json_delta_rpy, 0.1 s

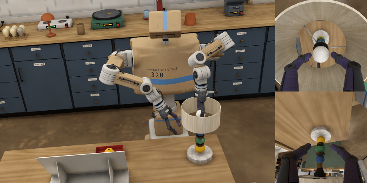R 387 13 167, 23 51 -83, -91 41 0, 55, tips 0 -36 146, 0 35 147. L 440 131 293, 1 0 -100, 100 0 1, 54, tips 0 36 146, 0 -35 147. Base. Camera 1934 -184 1328, -86 0 -51, 4 100 -7

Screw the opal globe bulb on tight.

{"left": {"rotation": {"roll": 0.1, "pitch": 0.3, "yaw": 12.0}}}
